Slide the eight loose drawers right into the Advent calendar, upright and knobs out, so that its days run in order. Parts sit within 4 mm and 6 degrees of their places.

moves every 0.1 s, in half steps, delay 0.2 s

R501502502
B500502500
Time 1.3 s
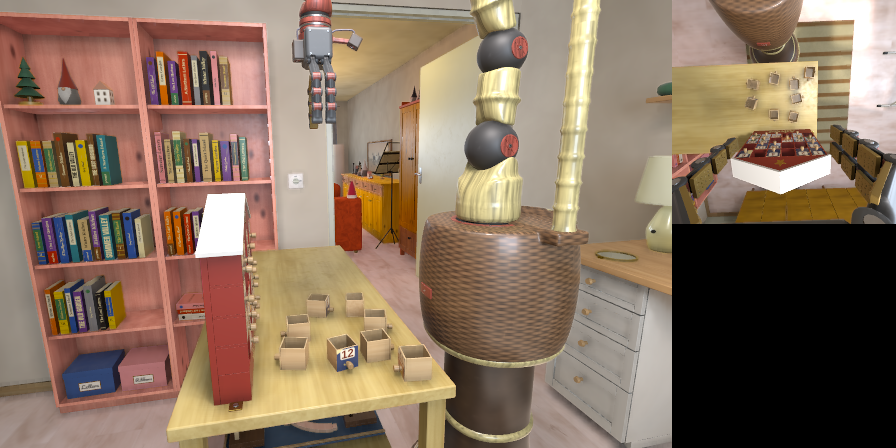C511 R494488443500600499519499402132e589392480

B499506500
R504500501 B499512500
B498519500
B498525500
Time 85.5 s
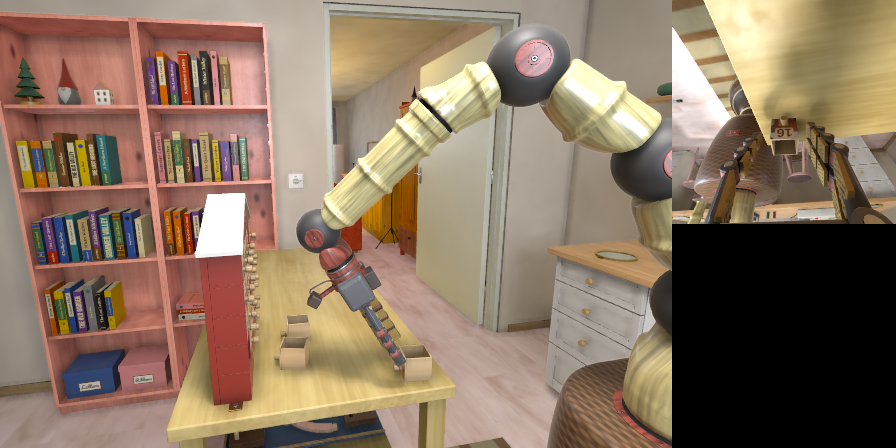C511 R529598415550586503493501600070e574474389

R513520499
R509512498
R504506499
hold
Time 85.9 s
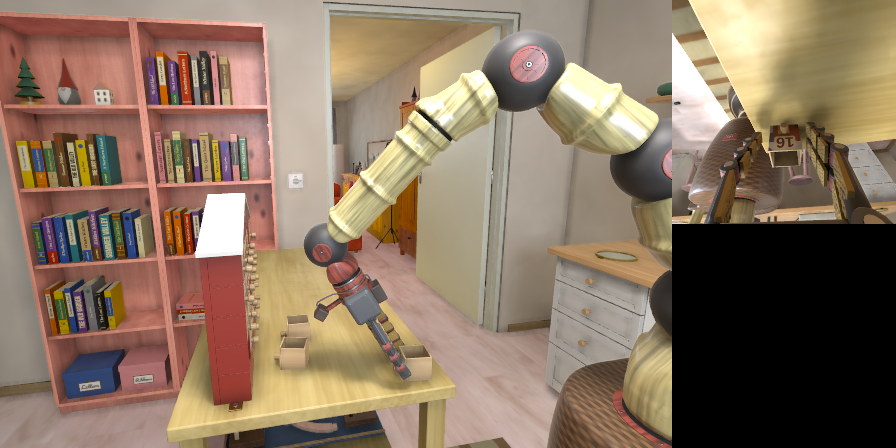C511 R531603415549587503494500600070e573475390

hold
hold
R500500498500500500472
hold
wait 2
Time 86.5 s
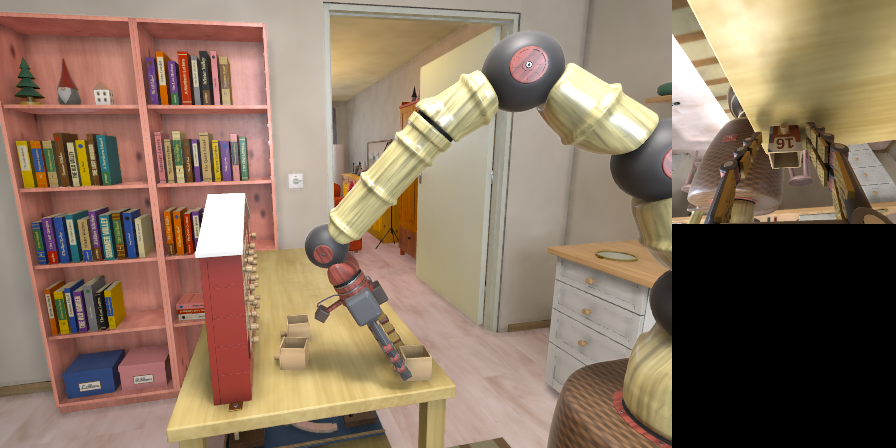C511 R531604415549587503494500600070e572475390

hold
hold
hold
hold
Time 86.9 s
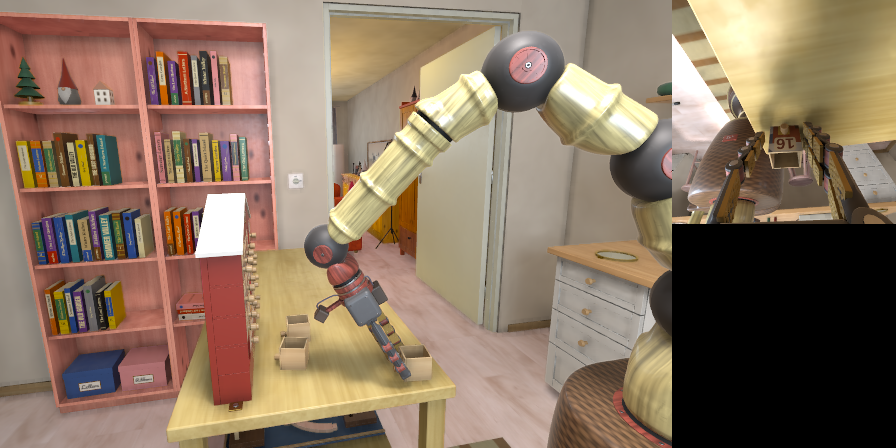C511 R531604415549587503494500600057e572476390

hold
hold
R502494499500500500504
R502480499
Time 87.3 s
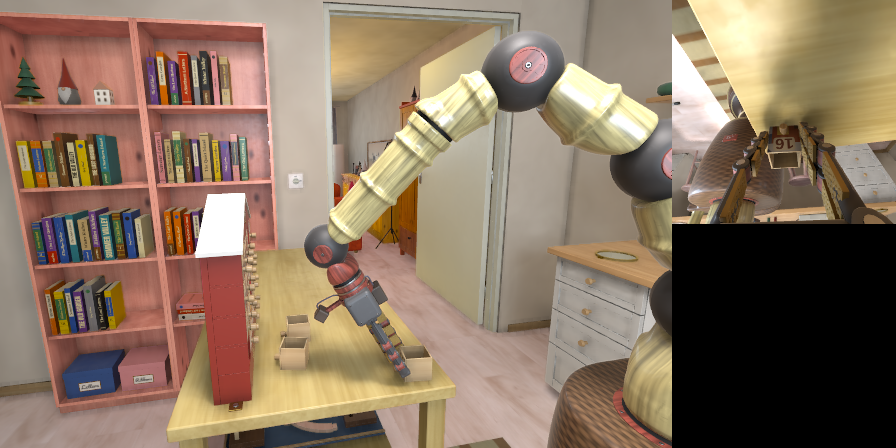C511 R531604415549587503494500600049e572476390

R500454502500494500500
R497428505500482500500
R493418511500466498500
R488422516501448496500
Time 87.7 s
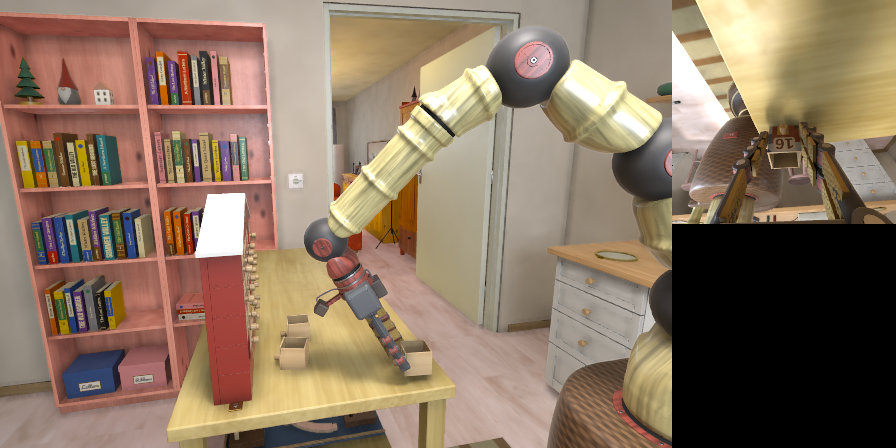C511 R531599415549587504492500600049e575473389

R483436519501436494500
R481448520503432495500
R479456520503430497500
R478460521502430499500
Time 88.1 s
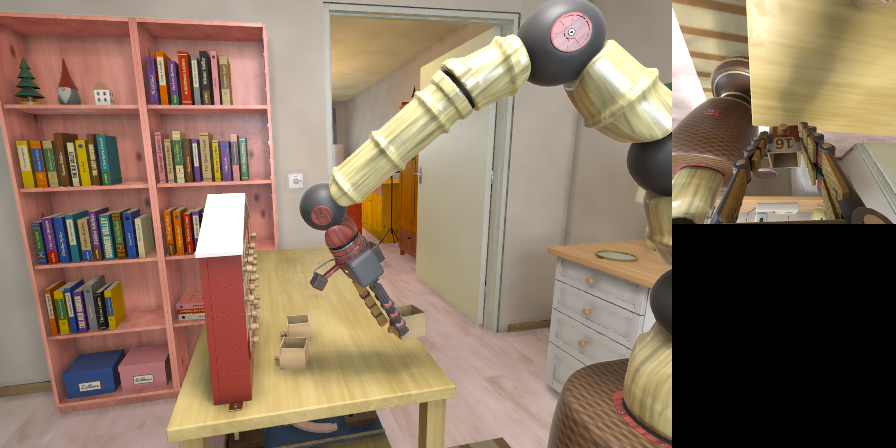C511 R528583419546586521458500591049e582467383

R478464523502432499500
R475466525502432499500
R473468524502430499500
R471468524504430499500
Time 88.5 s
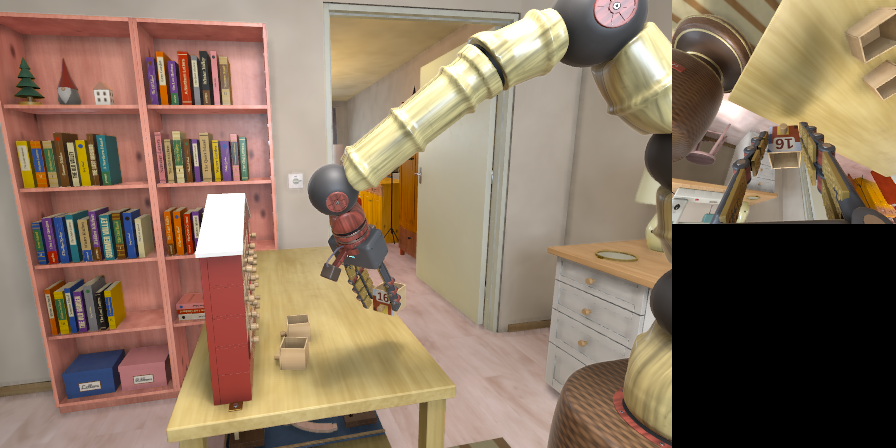C511 R524574424531585543419500558049e591462378

R471470526504432499500
R471472528504432501500
R471478528502432500500
R471482528502432500500
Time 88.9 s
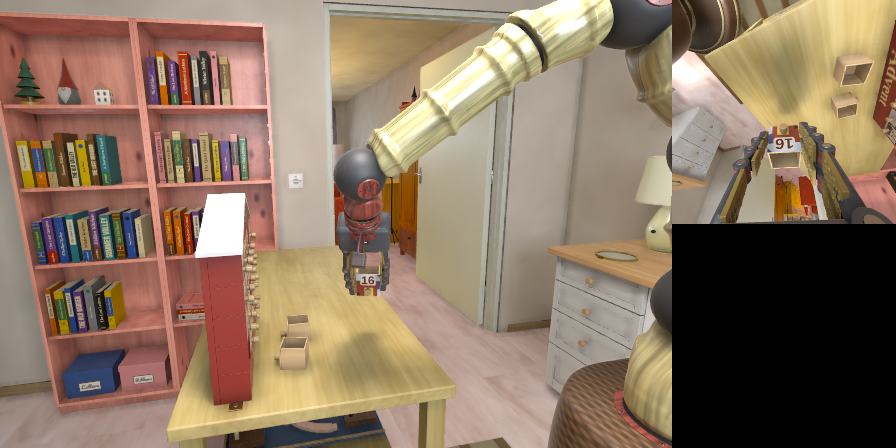C511 R517567429506583555401500511049e602457376

R469488527503436503500
R471492528503440503500
R473498526501446502500
R476502523501452502500
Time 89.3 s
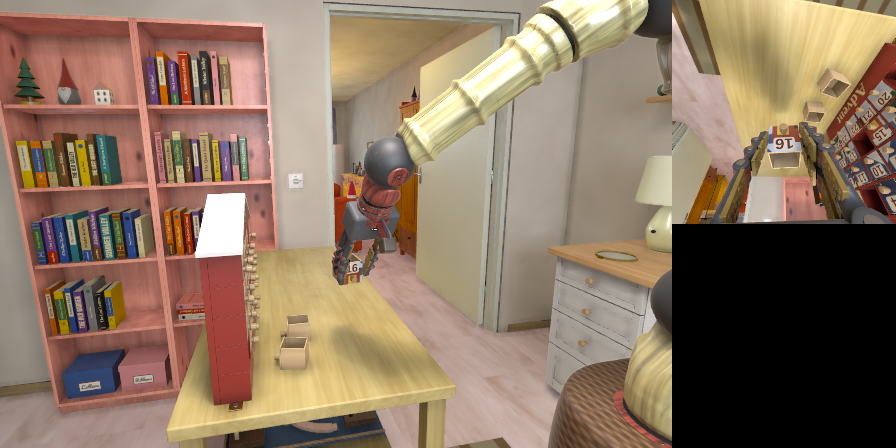C511 R510562435478582553408500461049e613454376

R481506520501458502500
R484506517500464500500
R486506515500468500500
R488506514501470502500
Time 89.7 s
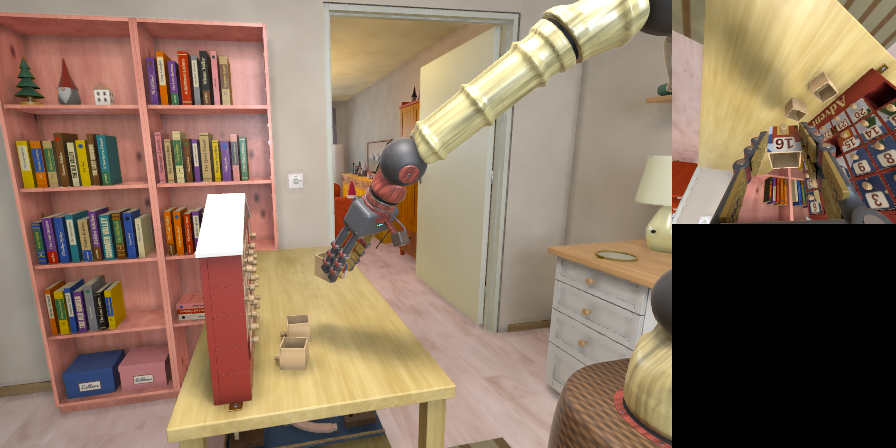C511 R504562441459581542428500431049e616453379

R491508510501474502500
R492506508502478500500
R492508508502478500500
R494508507502478500500
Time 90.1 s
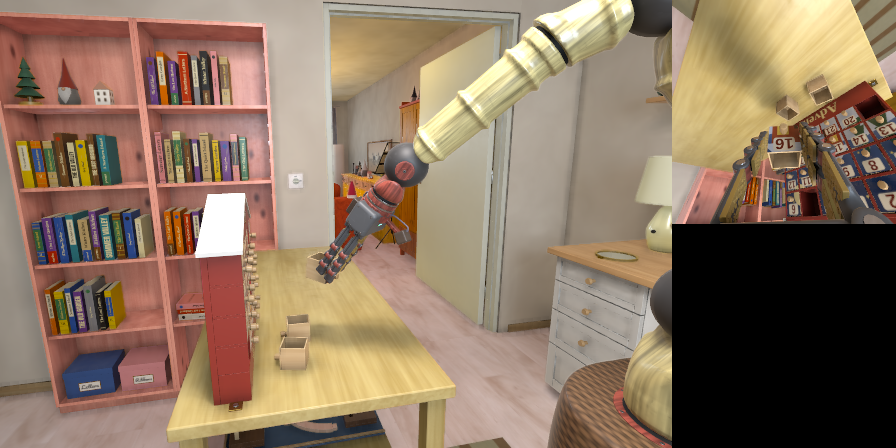C511 R501563444450581532445499416049e614453382

R496508507500480500500
R494506507500480502500
R492508508501476502500
R492510508501472502500
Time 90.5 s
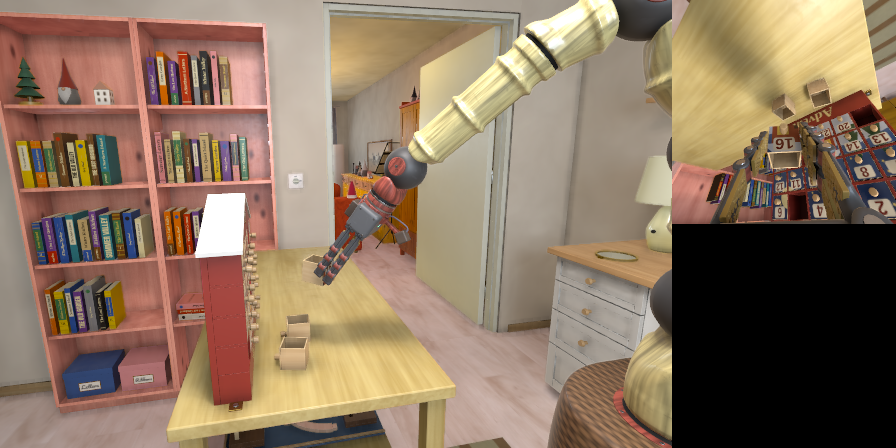C511 R499565445446580525458500409049e612453384

R489514510500470500500
R485514511500464502500e474514531
R482518514501458502500e468518539
R477518517501454504500e463524551
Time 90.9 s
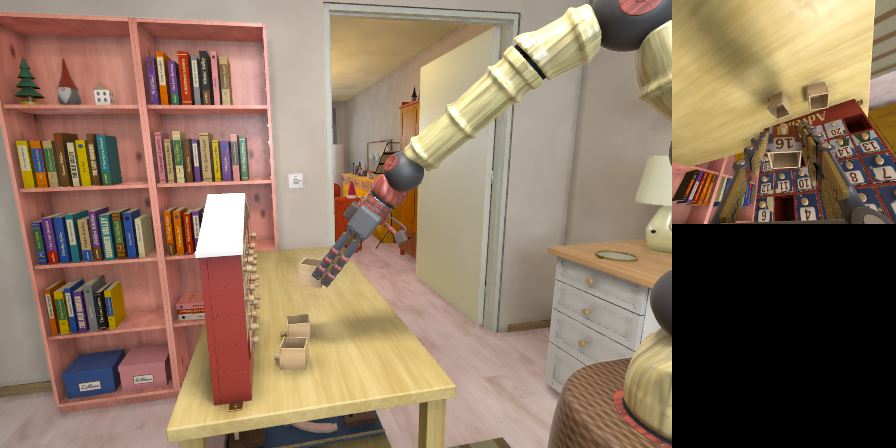C511 R496567448441580514477500403049e610456389

R467524519499450504500e448534561
R451528523499448504500
R441528521500456502500
R438522510501472502500
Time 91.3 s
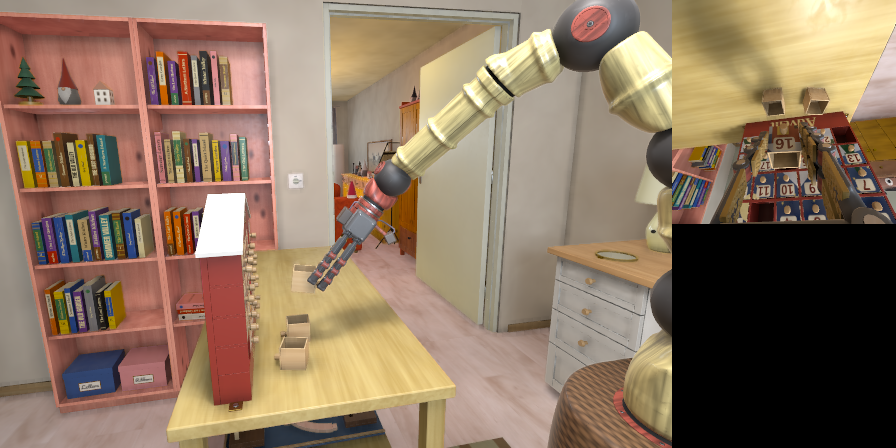C511 R491571451438579493510499401049e601461400

R447510499501488502500
R465502493
R479498495
R490498498
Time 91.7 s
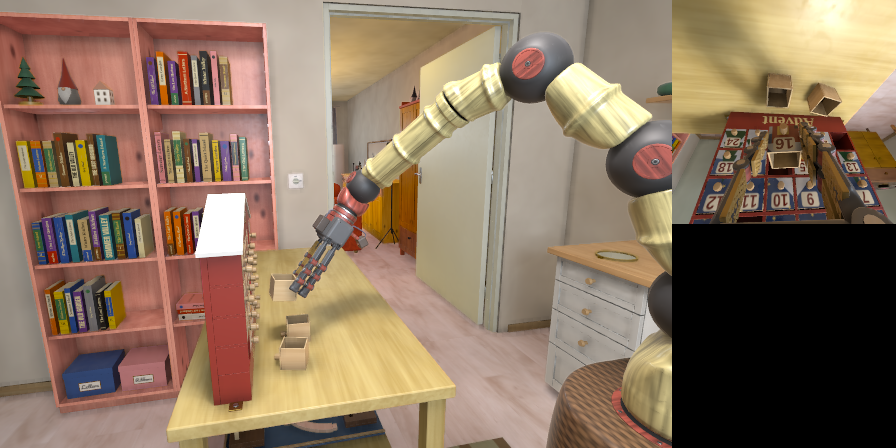C511 R477576454441578479533499406049e588470410

R496500499
hold
hold
hold
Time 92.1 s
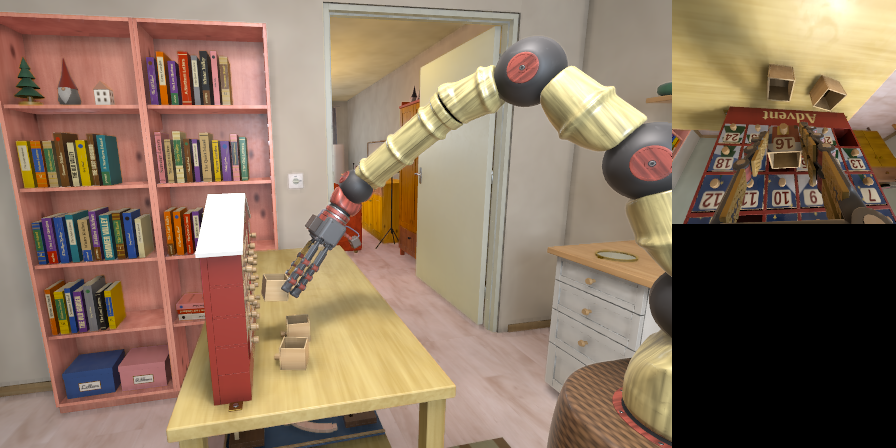C511 R474575454441578479533500406049e586471411

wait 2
R492500498
R482500498500500502500
R476502496
R476502496499500504500
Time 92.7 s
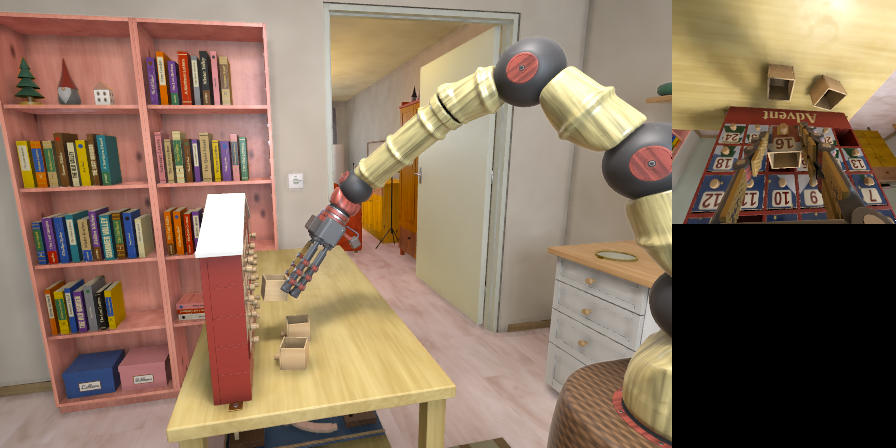C511 R473575454441578479533500406049e586472411

R483500496
R490502498
R495504503
R497508505500502500500
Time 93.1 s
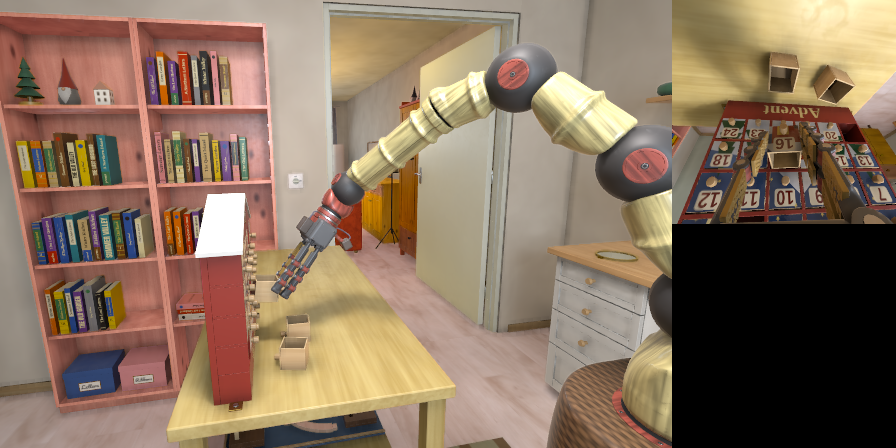C511 R468576453440577478533500406049e583474412

R496504501501506496500
R493496496504510491500
R487492493505514489500
R484490490505516489500
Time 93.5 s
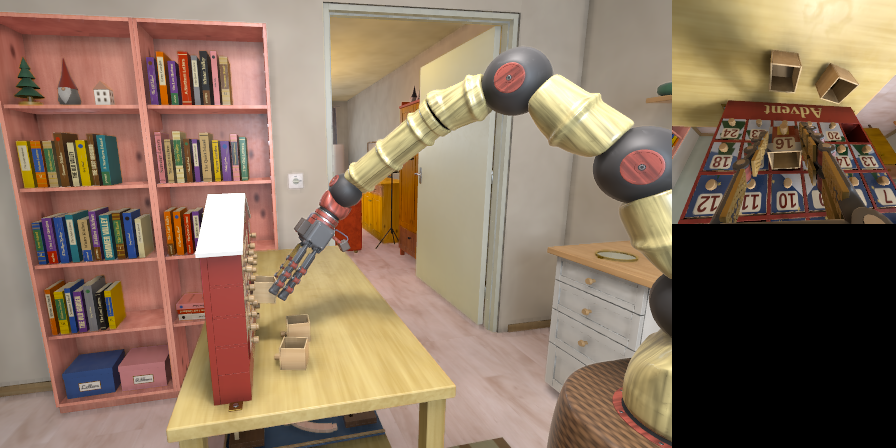C511 R467577454440577479532499405049e582475412

R480490489505516489500
R476490490503514488500
R477492492502510492500
R481494493501506494500
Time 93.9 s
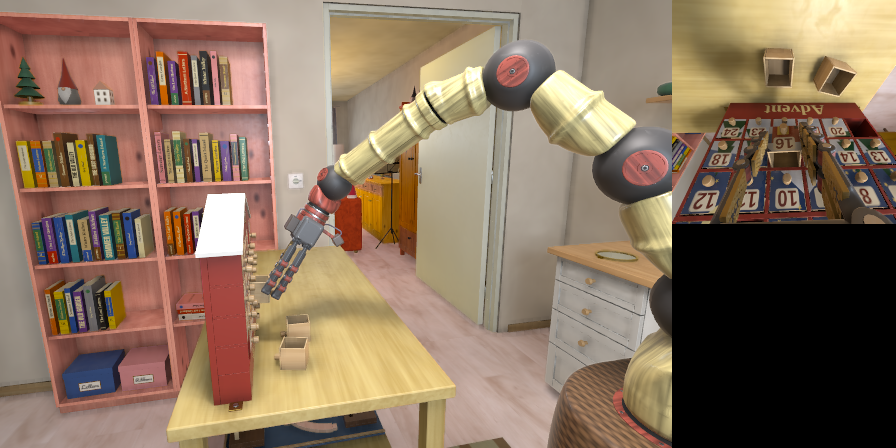C511 R463575451446583487523500403049e580473408

R490496498500504498500
hold
hold
R504498501500502500521
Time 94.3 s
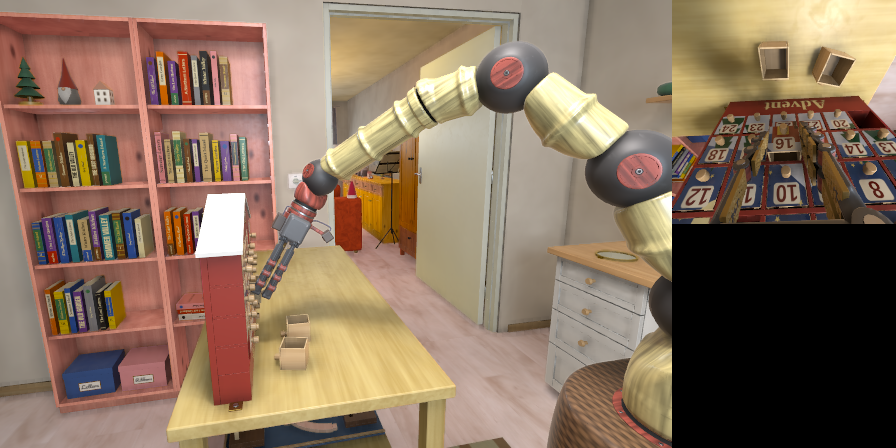C511 R459574450450586490518499402049e577474406

hold
hold
hold
hold
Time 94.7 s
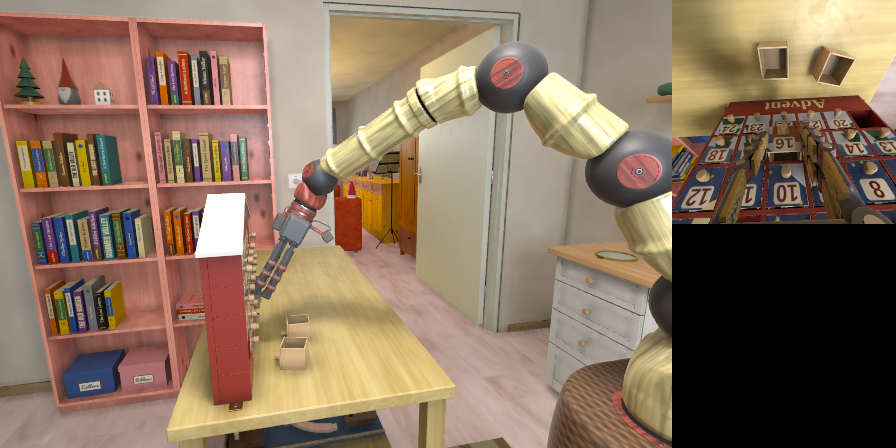C511 R459574450450586491517499402052e577474406

hold
R503500497
R511500498
R522500501
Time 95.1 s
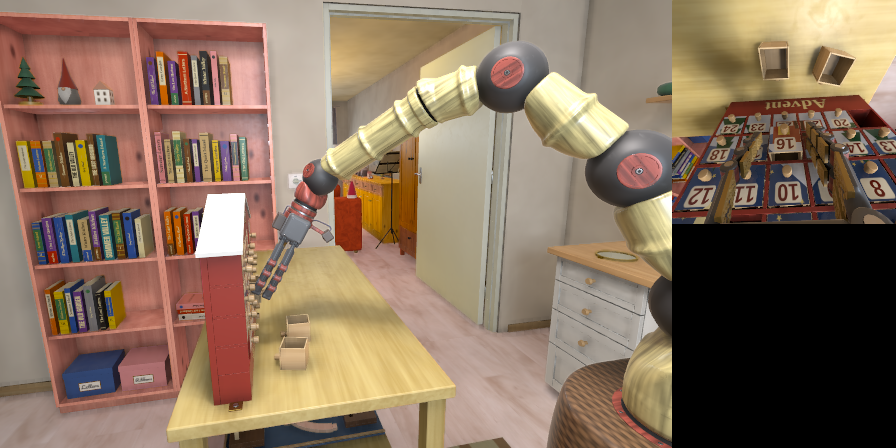C511 R459574450450586491517499401070e577474406

R537500509501498504500
R545500517500498508500
R527496531498500510500
R500494541498500510500
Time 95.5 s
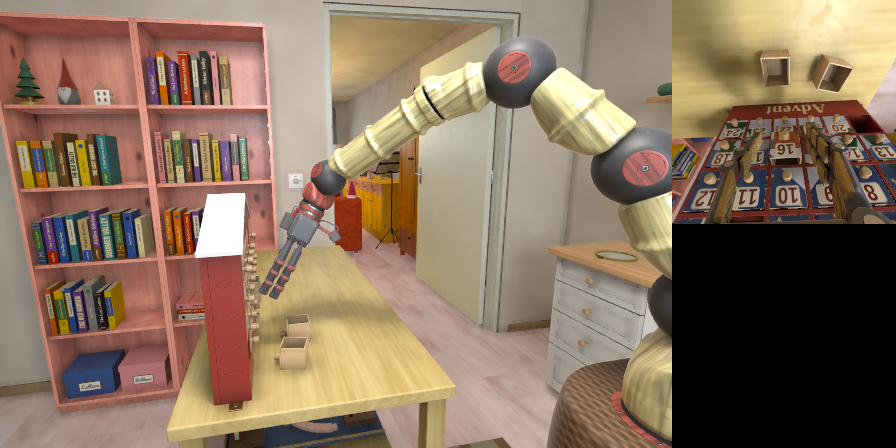C511 R464574452448585491518500402070e580472406

R474498531499498506500
R460500511
R460498496501500502500
R469496492
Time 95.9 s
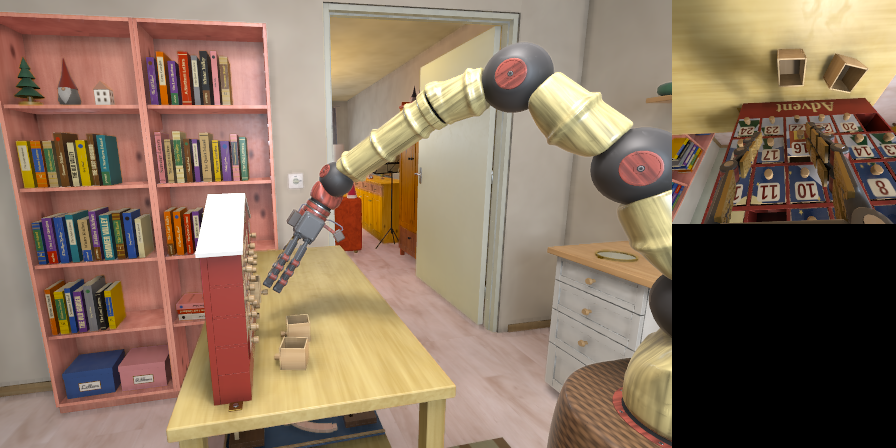C511 R463573458444582489519499402070e581474410

R483498492
R491498496
hold
hold
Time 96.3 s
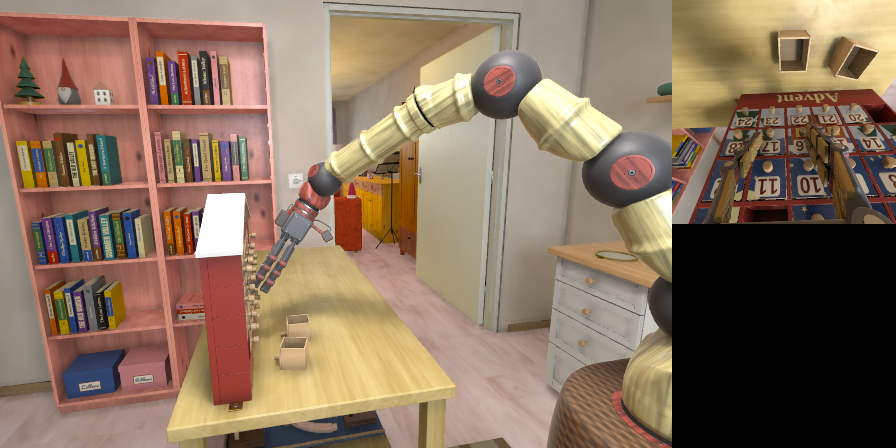C511 R457573457443582489519500402070e577476411

R497500497
hold
R499500498500502500508
R511498498
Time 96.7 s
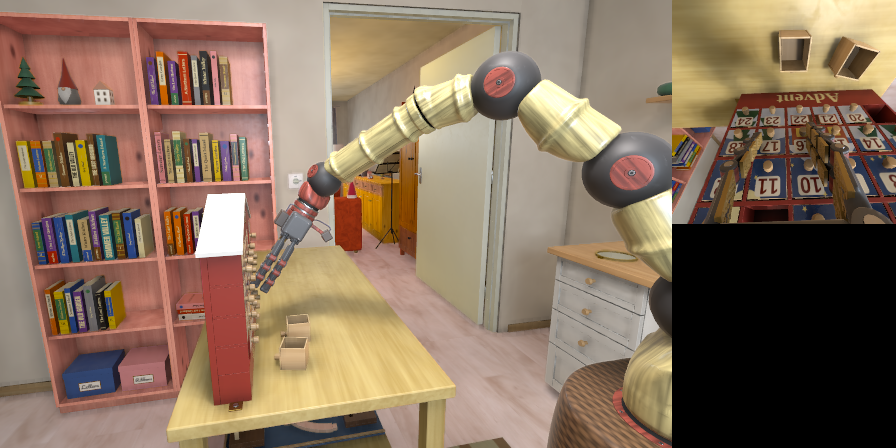C511 R457573458443582489519500402070e576477411

R527496500500500500500
R549498500503488497500
R561496496508472492500
R554500489512456486500
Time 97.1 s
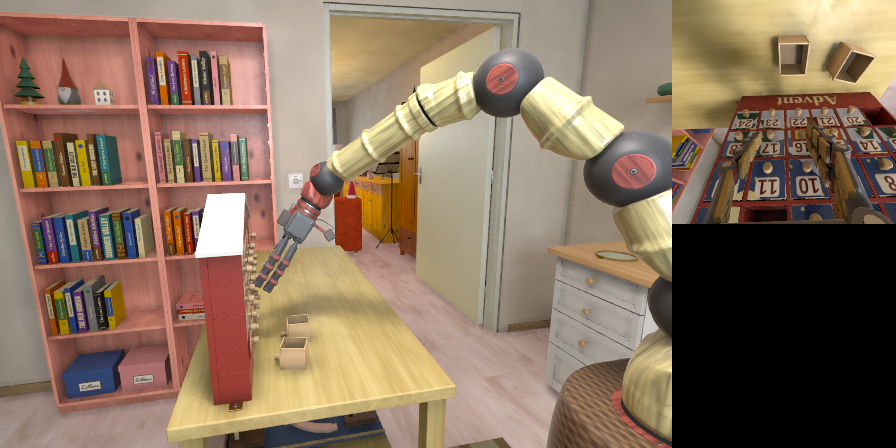C511 R460573458444582489520501402076e578476410

R542506481514446485500
R531510475512440484500
R526512469508436485500
R522512468505436487500
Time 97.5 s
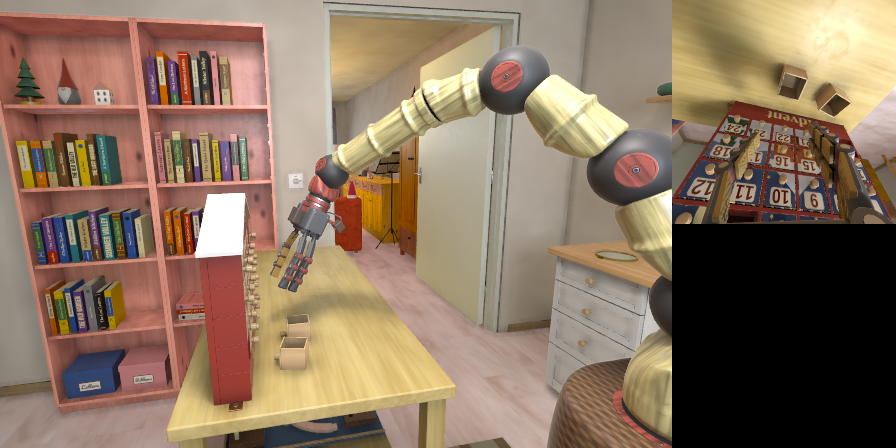C511 R470573455457588480552506415078e580474411

R521512466502436490500
R517512465499434494500
R515514465495434495500
R513518464491436496500
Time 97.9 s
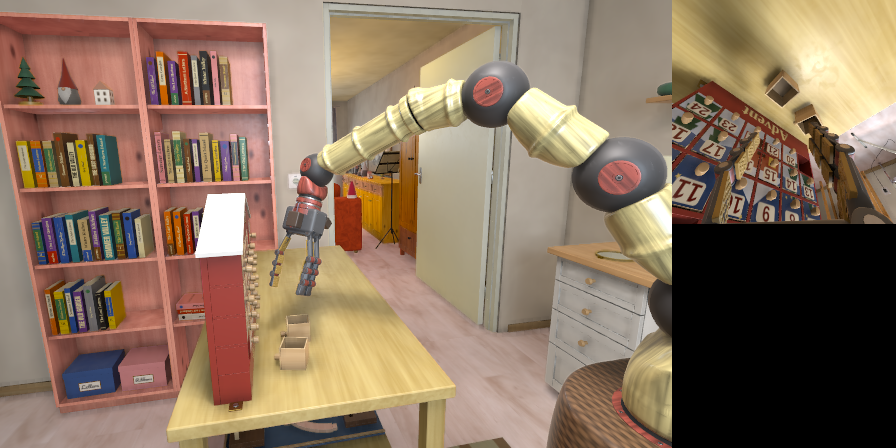C511 R474575448477592467585503448078e574480414

R515520465490440498500
R516526461490452500500
R514532460491466502500
R512534468494482501500
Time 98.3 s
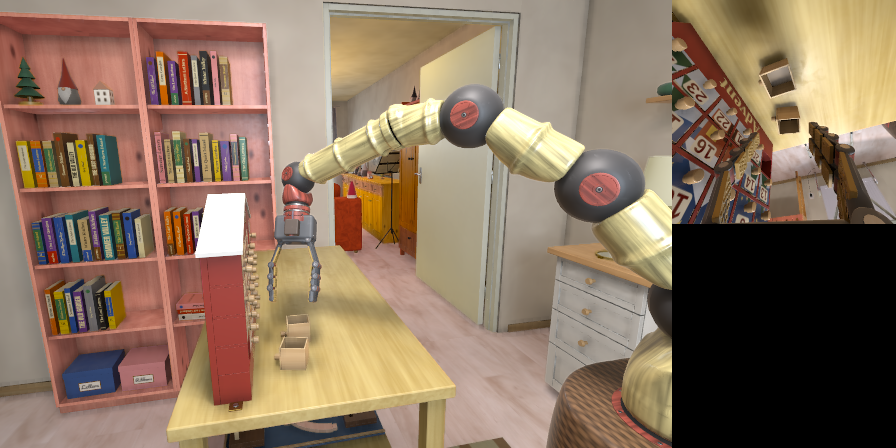C511 R477579441497590456600500492078e565488416

R507528481
R504518493
R503510497
hold
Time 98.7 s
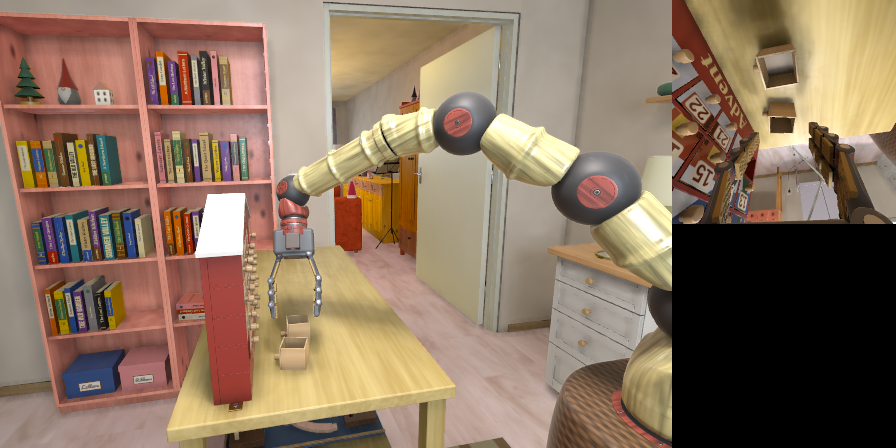C511 R478585435502588453600500503078e562491416

hold
hold
R500506498502502500500
R499514496502504500500
R500528492500510500500
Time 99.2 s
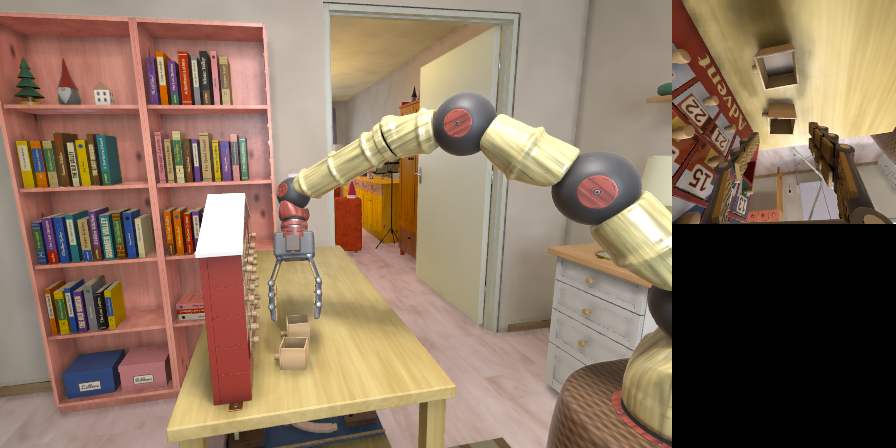C511 R478586435502588453600500503078e562492416

R501538488500516500500
R501544486501514502500
R499542485501506502500
R501538486
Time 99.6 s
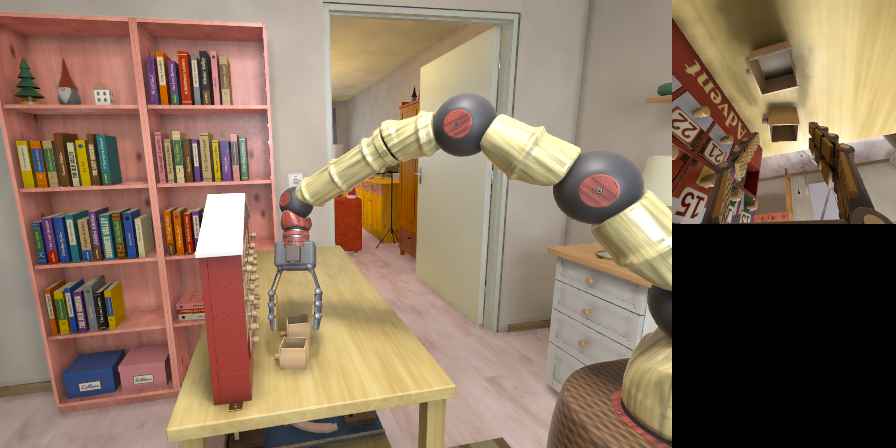C511 R478593434498588453600500494078e562492416

R500530490
R502520492
R503512495
hold
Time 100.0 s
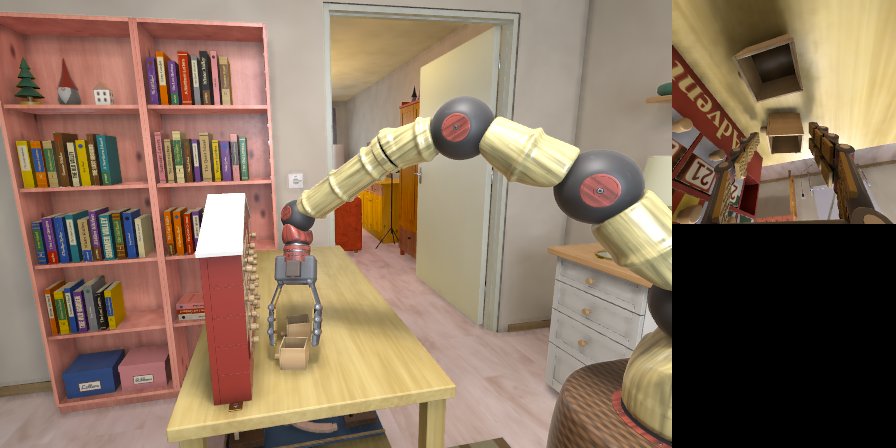C511 R477600432497588453600500493078e561493415

R502502499
hold
hold
R502500499500500500464
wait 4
